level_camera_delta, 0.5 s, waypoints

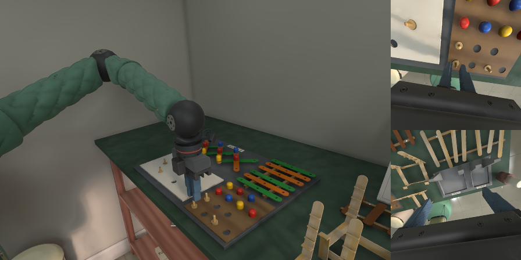R 345 167 147, 0 100 0, 55 0 -84, 110. L -36 370 538, 0 100 0, 55 0 -84, 17. Base. Camera 422, -3 34 94, 100 9 0

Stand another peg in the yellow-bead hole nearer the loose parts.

R501501500500500500500 L501518501500500500500 B500500501
